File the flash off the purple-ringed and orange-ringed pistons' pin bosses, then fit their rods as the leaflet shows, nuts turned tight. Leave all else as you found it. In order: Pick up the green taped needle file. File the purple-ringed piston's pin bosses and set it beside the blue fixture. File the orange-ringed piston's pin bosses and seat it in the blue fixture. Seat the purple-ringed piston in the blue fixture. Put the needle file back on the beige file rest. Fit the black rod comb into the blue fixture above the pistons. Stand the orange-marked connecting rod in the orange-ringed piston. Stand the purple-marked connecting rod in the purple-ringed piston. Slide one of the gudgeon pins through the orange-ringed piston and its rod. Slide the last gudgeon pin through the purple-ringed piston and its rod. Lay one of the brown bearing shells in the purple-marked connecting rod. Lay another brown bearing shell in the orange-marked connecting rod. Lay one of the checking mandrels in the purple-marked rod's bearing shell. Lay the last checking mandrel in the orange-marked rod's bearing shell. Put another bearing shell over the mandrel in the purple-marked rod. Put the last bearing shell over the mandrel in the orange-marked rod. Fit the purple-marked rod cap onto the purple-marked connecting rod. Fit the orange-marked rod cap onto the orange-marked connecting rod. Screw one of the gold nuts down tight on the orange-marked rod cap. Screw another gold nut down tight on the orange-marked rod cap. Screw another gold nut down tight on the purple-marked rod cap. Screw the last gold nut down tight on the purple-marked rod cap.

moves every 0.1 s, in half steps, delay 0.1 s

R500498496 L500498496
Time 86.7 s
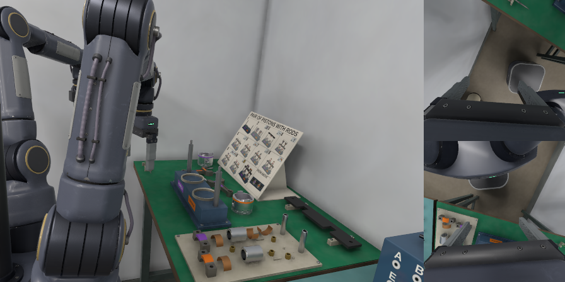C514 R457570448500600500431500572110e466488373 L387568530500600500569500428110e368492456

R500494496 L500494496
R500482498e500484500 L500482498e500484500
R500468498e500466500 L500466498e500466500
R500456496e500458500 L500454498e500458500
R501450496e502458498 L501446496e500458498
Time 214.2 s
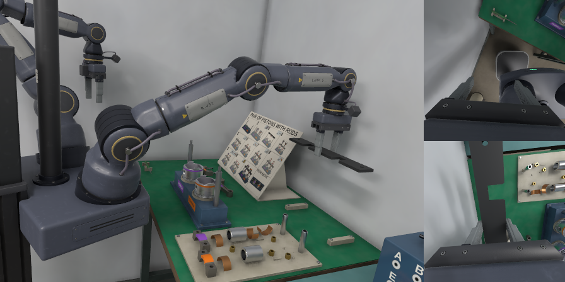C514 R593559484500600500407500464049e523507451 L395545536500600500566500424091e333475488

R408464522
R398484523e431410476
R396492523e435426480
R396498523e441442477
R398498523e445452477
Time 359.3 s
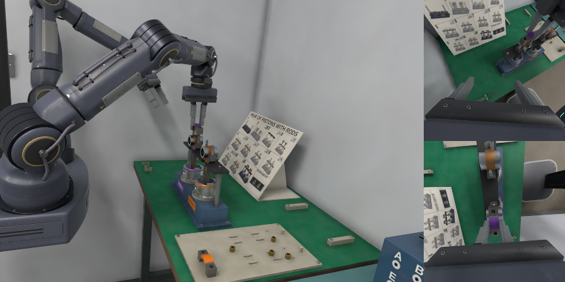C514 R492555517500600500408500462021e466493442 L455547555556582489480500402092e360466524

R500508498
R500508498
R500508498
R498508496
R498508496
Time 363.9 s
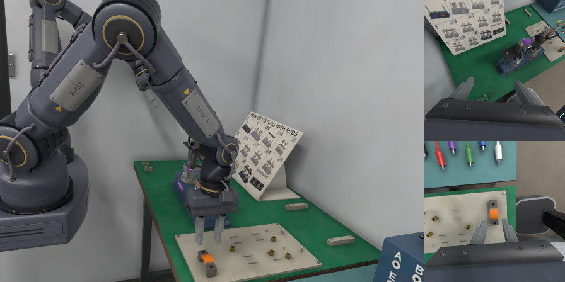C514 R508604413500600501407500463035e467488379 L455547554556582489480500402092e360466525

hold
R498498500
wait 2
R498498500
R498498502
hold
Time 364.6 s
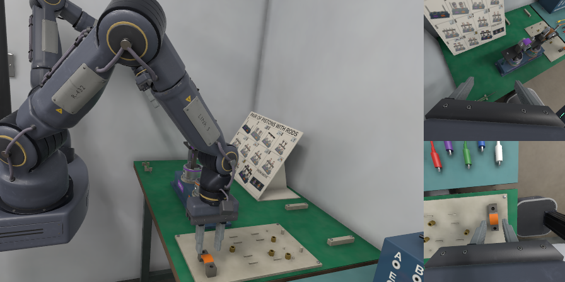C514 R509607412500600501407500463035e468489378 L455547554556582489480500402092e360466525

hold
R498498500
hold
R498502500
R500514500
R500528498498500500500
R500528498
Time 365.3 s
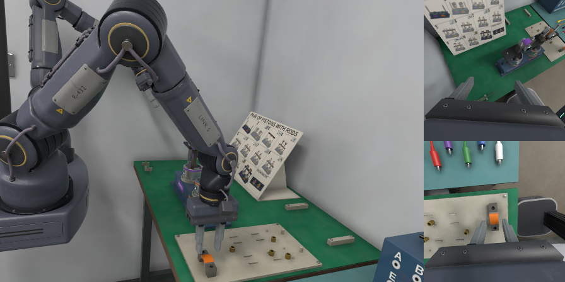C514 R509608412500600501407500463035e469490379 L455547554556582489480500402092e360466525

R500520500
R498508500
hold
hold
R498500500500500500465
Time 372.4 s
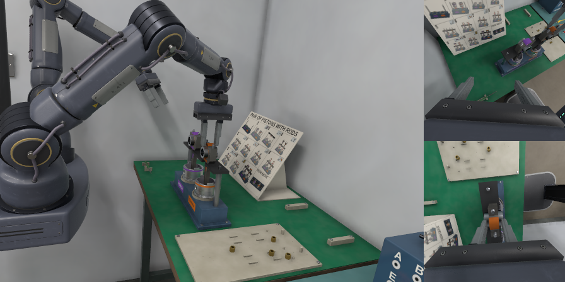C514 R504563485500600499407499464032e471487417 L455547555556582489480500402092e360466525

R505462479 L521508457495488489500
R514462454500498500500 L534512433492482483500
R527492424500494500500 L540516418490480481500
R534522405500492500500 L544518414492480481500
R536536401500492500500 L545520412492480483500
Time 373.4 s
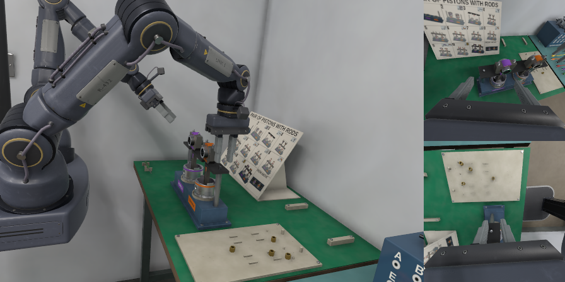C514 R515567457500600500409500458027e469485398 L471554525574567497505491401092e366465526

R510532467500498500500e508510487 L519506457499494494500
R513548460500496500500 L526512446501492494500
R516564452500494498500 L530516436501488494500
R520576447500494498500 L535518425503486492500
R519582443500494500500 L538518419507486489500e582500413
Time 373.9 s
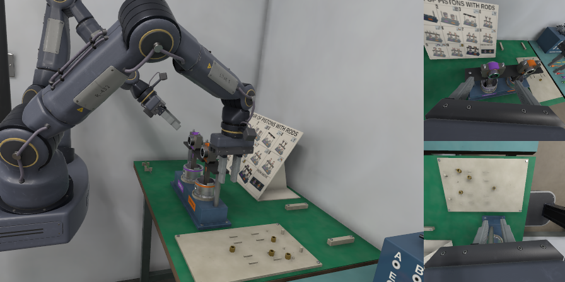C514 R519579447500600500411500454027e472488393 L478557513577563503512490401092e379463516

R521586441500494500500 L540518416510484487500e580508399
R519586443500492500500 L540520416510482487500e574518380
R512576454 L540518418512482484500e563530363
R508564471500496498500 L540516420514480480500e552544356
R502538488 L539518443512482482500
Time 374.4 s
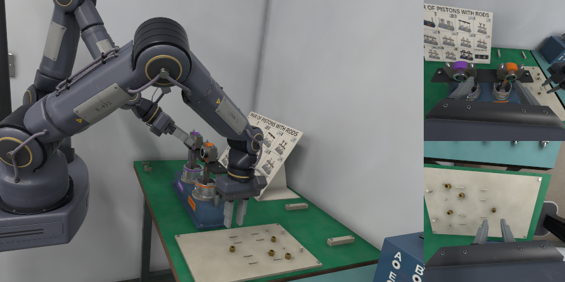C514 R525602432499600500414499449027e479498388 L489563490582552522527497404092e399466485

R500512496 L536520469509488489500
L523512491
L508504497
hold
hold
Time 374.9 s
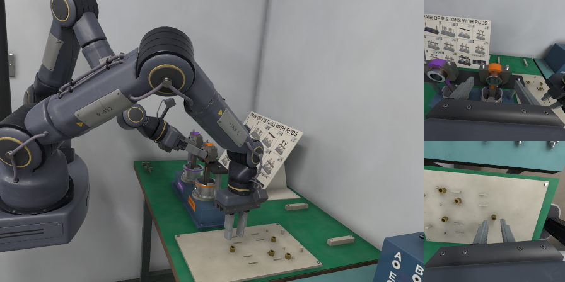C514 R525608430500600500415500448027e481501388 L498567482584543533536500407092e407475467

hold
hold
R498498502 L496496502
R497498504 L497496504
hold
hold
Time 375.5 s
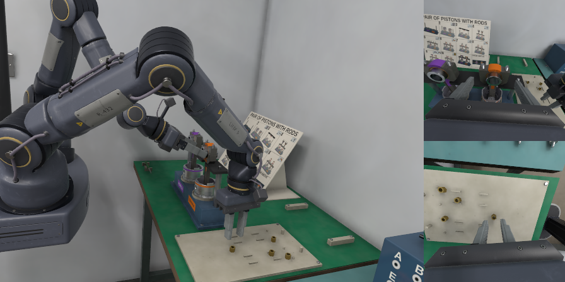C514 R525608431500600500415500448027e481501388 L497567482584543533536500407092e407475468

hold
R500512500500498500500 L509504505500500498500
R502528502500496500500 L519510510
R502532500 L524512511
R498526500 L522512511
R496520500 L520512512500498498500
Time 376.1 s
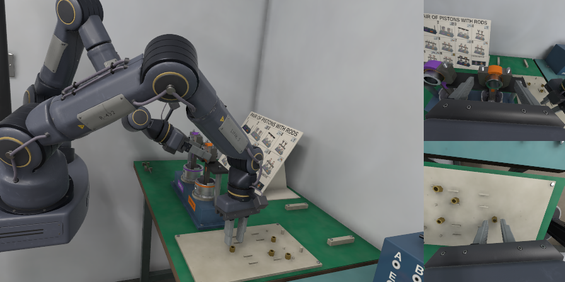C514 R526613431500600500415499447027e483504389 L501569483584543533536500407092e411477468

R496516500 L517510510
L511506505
hold
hold
R498498502
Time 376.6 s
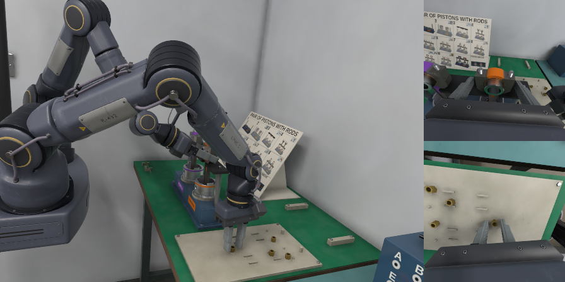C514 R525616431500600500415500447027e484506389 L506571485584542533537500407092e415479468

R498498502500500500473 L498498502500500500460
L498498502500500500460
L496498502500500500460
R498498500 L496498500
L498498500500500500460
L498498500500500500490
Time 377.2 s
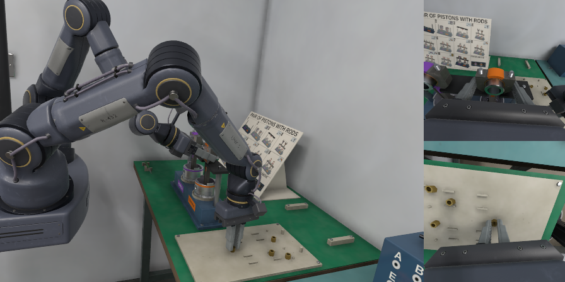C514 R526616431500600500415500447012e484506389 L505571485584542533537500407074e415479468

R498494500 L498498500500500500490
R498468502500498500500 L498498500500500498490
R497438504500492500500
R492416513500474500500
R489408524500458500500
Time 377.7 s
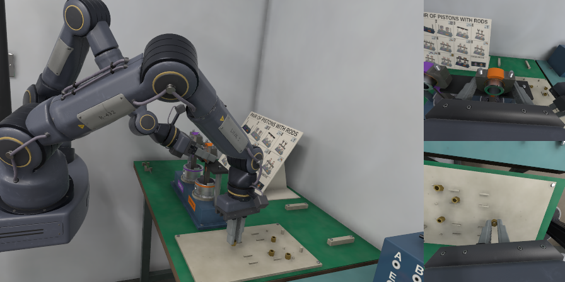C514 R525610431500600500417500444012e482502388 L505571485584542534537500407074e415479467

R488404530500446500500
R486402532500440500500
R484404534500438500500e481478494
R483406540500438502500
R480414549500438502500
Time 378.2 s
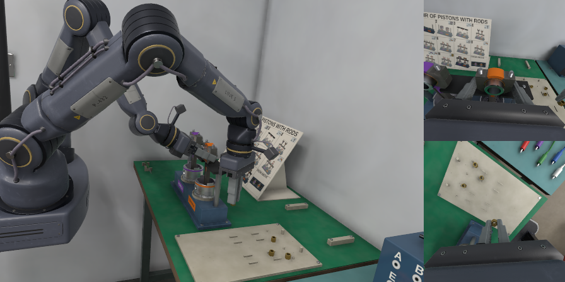C514 R522584439500600500454500411012e474492386 L505571485584542534537500407074e415479467

R475424560500436500500
R472432568500438500500
R469440574500440500500
R466444581500438500500
R468448581500438500500
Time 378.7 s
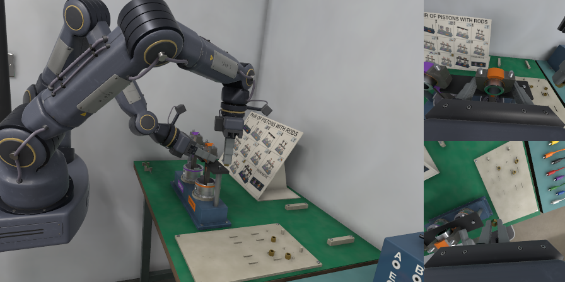C514 R516564455500600500512500401012e473489392 L505571485584542534537500407074e415479467

R466448585500438500500
R468454579500444500500
R474476564500454500500
R483500538502472500500
R490504519502486500500
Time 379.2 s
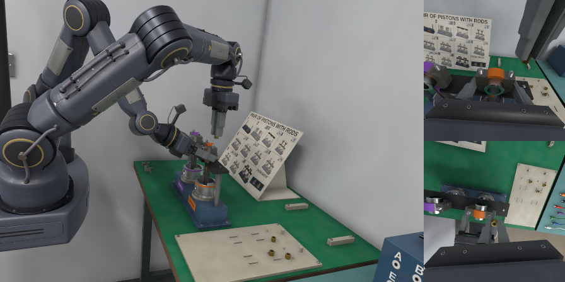C514 R508552476500600499561500421012e476491405 L505571485584542534537500407074e415479467

hold
hold
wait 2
R498500500
R496504499500502498500
R496506499
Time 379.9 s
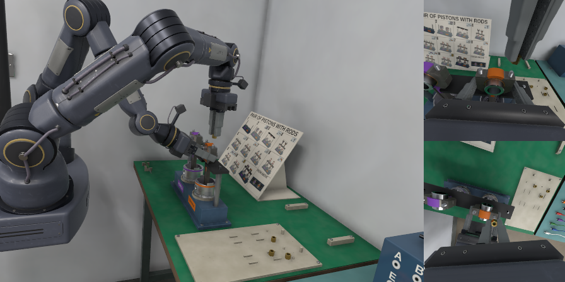C514 R507553478500600500566501425012e476492406 L505571485584542534537500407074e415479467

R496508499
R496510500
R498510500
R498508500
R498508500
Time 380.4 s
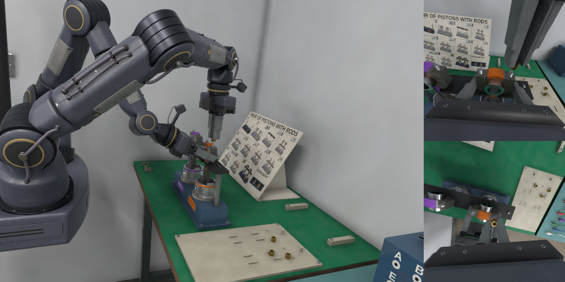C514 R507556478500600500565500424012e476492406 L505571485584542534537500407074e415479467

R498510500
R496510500
R496508500
R498508500
R498508500
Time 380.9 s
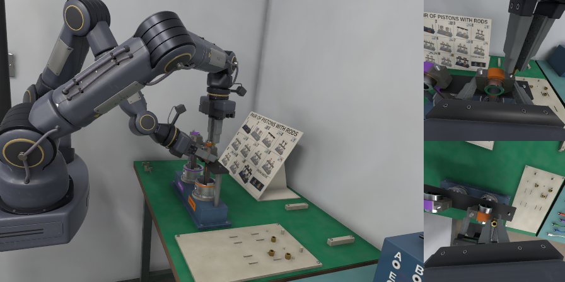C514 R507558478500600500565500424012e477493406 L505571485584542534537500407074e415479467

R496504500 L498498500500500500500
R498498500
hold
hold
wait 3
R496498500500548500500
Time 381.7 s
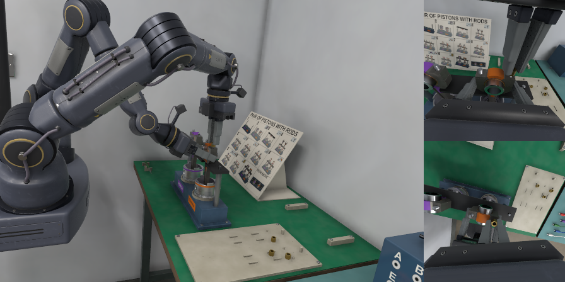C514 R507559478500600500565500424012e477493406 L506571485584542533537500407074e415479467

R496498500500596500500
R496498500498612500500
R496498500498610500500
R498498500500612500500
R498498500500614500500
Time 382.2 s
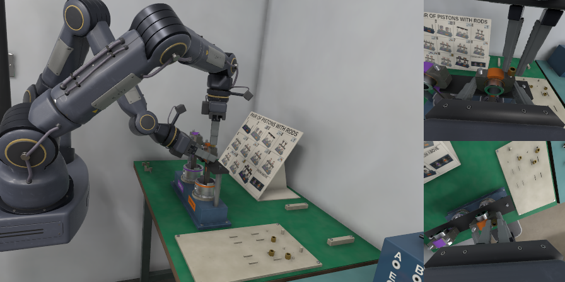C514 R507559478500600500494500400012e474489408 L506571485584542533537500407074e415479467

R496498500498612500500
R496498500498614500500e487488512
R496498500500612500500
R496498500500612500500
R496498500498612500500
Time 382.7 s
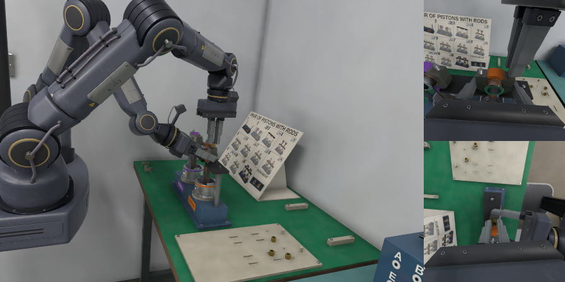C514 R507560478500600500409500458012e469484411 L506571485584542533537500407074e415479467

R496498500498612500500
R496498500500614500500
R496498500500612500500
R498498500500614500500
R498498500500614500500
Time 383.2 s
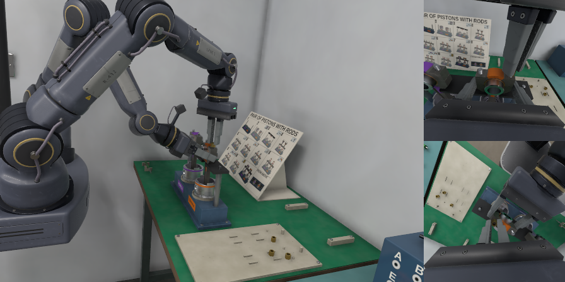C514 R507560478500600500419500559012e464480416 L505571485585542533537500407074e415479467

R498498500500614500500
R496498500500614500500e488494514
R496498500500614500500
R496498500500612500500
R496498500500612500500
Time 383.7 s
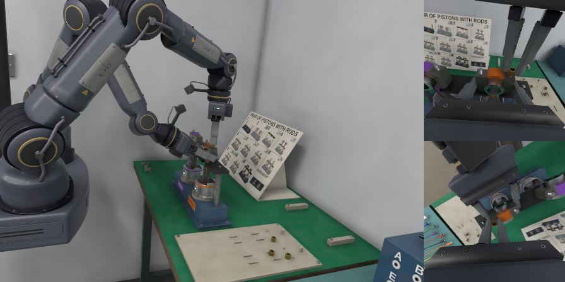C514 R507560478500600501514499599012e460478420 L505571485584542533537500407074e415479467

R496500500500612500500
R496500500500614500500
R498500500498606500510
R498498500498576500508
R498498500500544500500
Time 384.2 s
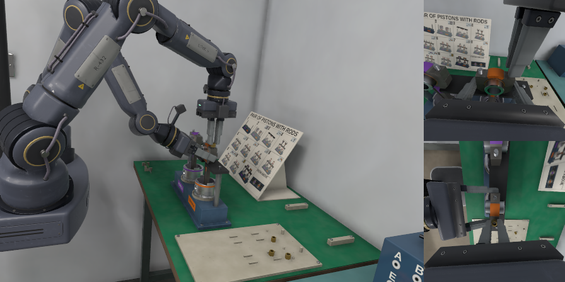C514 R507560478500600500593500538012e454476425 L505571485584542533537500407074e415479467

R498498500500518500500
R498500498
hold
hold
R498498500
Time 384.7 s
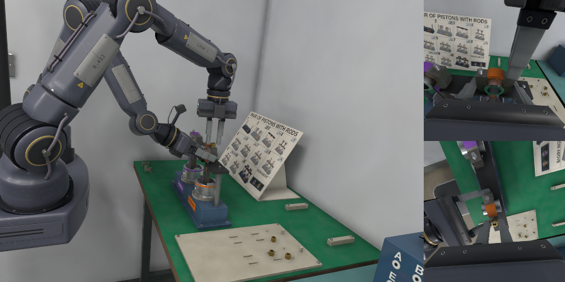C514 R507560478500600500598500519020e453475426 L506571485584542533537500407074e415479467

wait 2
R498498500500452500500
R498498500500406500500
R496498500502390500500
R496500500500386500500
R498500500500384500500
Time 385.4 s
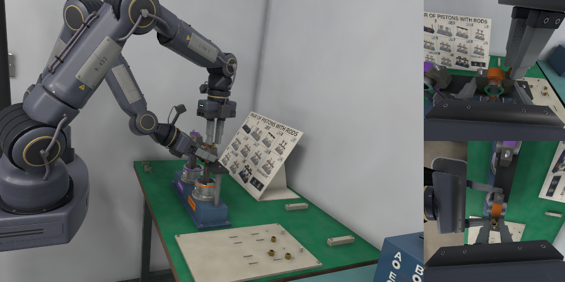C514 R507560478500600500574500568020e456476423 L506571485584542533537500407074e415479467

R498498500500390500500
R498498500500388500500
R496498500500388500500e524514479
R496498500500386500500
R498500498500386500500
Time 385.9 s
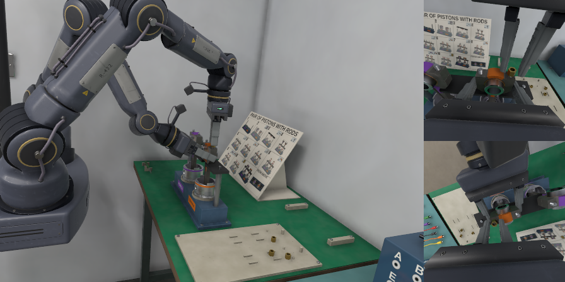C514 R507560478500600500475500597020e461479418 L506571485584542533537500407074e415479468

R498500500500386500500
R498498500500388500500
R496498500500386500500
R496500500500388500500
R498500500500388500500
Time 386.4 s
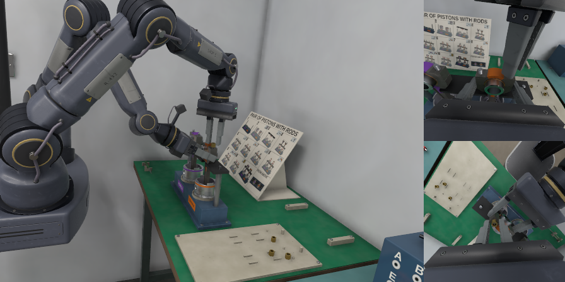C514 R507560478499600500403499524020e466482414 L506571485584542533537500407074e415479468

R498498500500388500500
R498498500500386500500
R498500500500388500500
R496500500500390500500e522520485
R496498500502386500500
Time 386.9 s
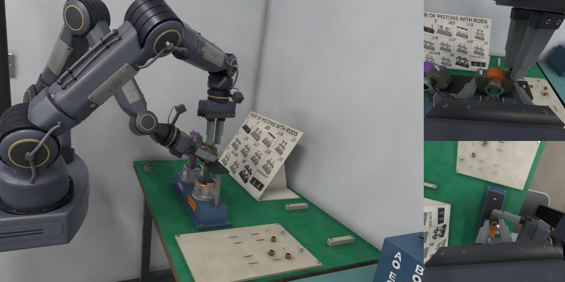C514 R507560478499600499431499427020e471486411 L506571485584542533537500407074e415479468

R498498500502388500500
R498500500500388498500
R498500500500386498500
R496498502500392500480
R498498500500424500500
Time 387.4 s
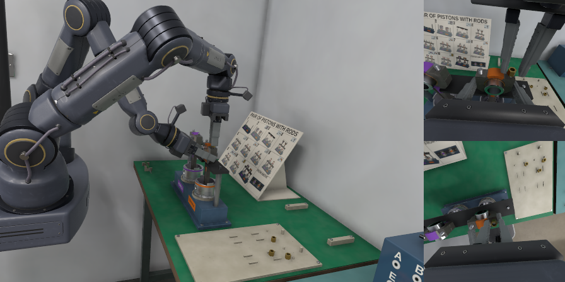C514 R507560478500600500531500405020e475491407 L506571485584542533537500407074e415479467

R498498500500458500500
R498498500500482500500
hold
hold
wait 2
R498500500500548500500
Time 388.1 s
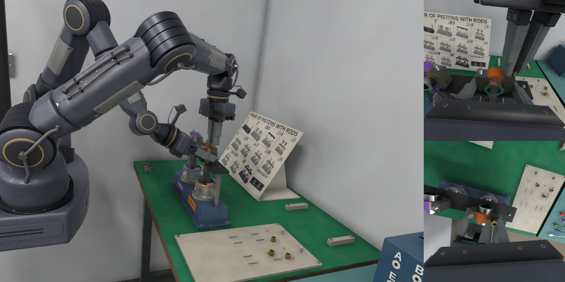C514 R507560478500600500565500424012e477493406 L506571485584542533537500407074e415479467

R498500500500594500500e491490507
R498500500500610498500
R498500500498612498500
R498500500498614500500
R498500500500616500500
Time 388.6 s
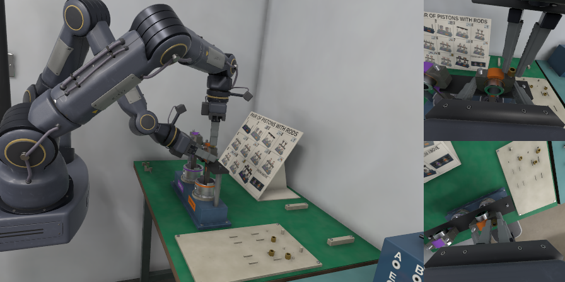C514 R507560478500600500494500400012e474489408 L506571485584542533537500407074e415479467

R498500500500614500500
R498500498498612500500
R498500498498614500500
R496500499498614500500e487490512
R496500499498612500500
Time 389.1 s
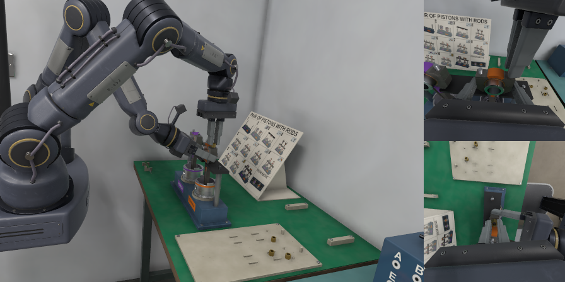C514 R507560478500600500409500458012e469484412 L506571485584542533537500407074e415479467

R496500499498614500500
R496500499498612500500
R496500499500614500500
R496500499500612500500
R496500499500612502500
